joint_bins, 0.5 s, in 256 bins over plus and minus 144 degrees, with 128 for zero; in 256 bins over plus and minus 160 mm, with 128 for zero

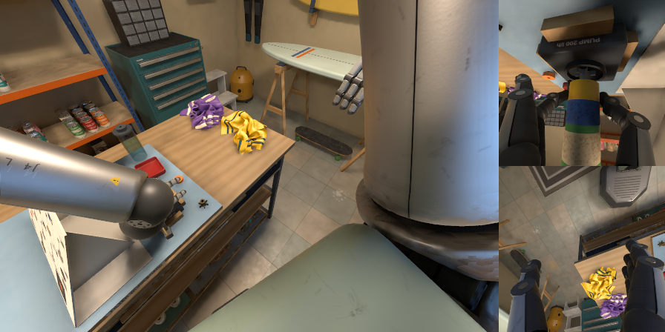R joints 150 -10 99 108 70 56 76, 347 -503 362, 0 0 -100, 0 100 0, 126, tips 0 -75 145, 23 74 147, 0 74 147, -23 74 147. L joints 124 -2 -130 129 -68 -32 132, 517 69 102, 72 6 -69, -8 100 1, 40, tips 0 33 145, 23 -84 143, 0 -25 146, -23 -86 142. Torso joints 724. Base. Camera 122 -41 579, 57 -33 -75, -50 -87 0

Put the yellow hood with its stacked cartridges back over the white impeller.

128 128 128 128 128 128 128 255 128 128 128 128 128 128 128 128 128 128 128 128 125 127 126 127 128 126 129 51 128 128 128 128 128 128 128 128 128 128 128 128 128 128 128 128
